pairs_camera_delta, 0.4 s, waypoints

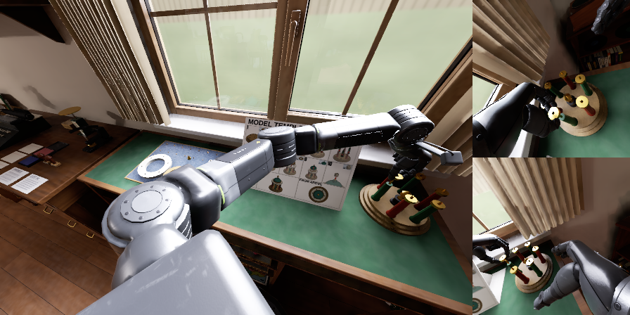R 622 180 325, -44 1 90, 83 -38 41, 96, tips 15 -12 123, 21 106 124, 4 106 125, -13 107 122, -28 104 102. L 522 57 508, 6 74 67, -98 16 -9, 21, tips 15 -29 125, 24 -65 125, 6 -64 125, -10 -42 56, -22 -42 50. Base. Head 54 41. Camera 583, -5 -73 -68

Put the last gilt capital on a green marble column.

R: position x=+0 y=+0 z=+0 rotation rx=+0.0 ry=+0.1 rz=-0.1 | L: position x=+0 y=+10 z=+10 grip=-15 thumb thumb_x=+2 thumb_y=-16 thumb_z=-5 index index_x=-1 index_y=+7 index_z=-2 middle middle_x=+0 middle_y=+7 middle_z=-3 ring ring_x=+0 ring_y=+1 ring_z=+1 little little_x=+0 little_y=+0 little_z=+0 | base forward=+0 left=+0 turn_left=+0.0
